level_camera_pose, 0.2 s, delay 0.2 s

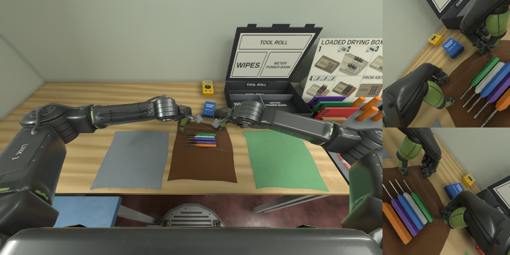R 123 489 383, -1 100 2, -36 -3 93, 0, tips 15 38 125, 21 48 125, 5 46 125, -13 47 122, -27 49 109. L -26 489 396, 2 100 1, -34 2 -94, 40, tips 14 -16 124, 21 -70 126, 4 -71 125, -13 -68 122, -28 -75 110. Base. Head 0 52. Camera 504, 0 79 61, 100 0 0
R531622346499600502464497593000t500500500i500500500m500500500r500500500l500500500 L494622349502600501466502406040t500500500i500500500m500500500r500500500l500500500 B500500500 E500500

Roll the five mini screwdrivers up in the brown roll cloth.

R531623346499600502464498593000t506542476i497477488m501489494 L493623349502600502466502406032t501500500i500509500m500508500r500510500l500507500
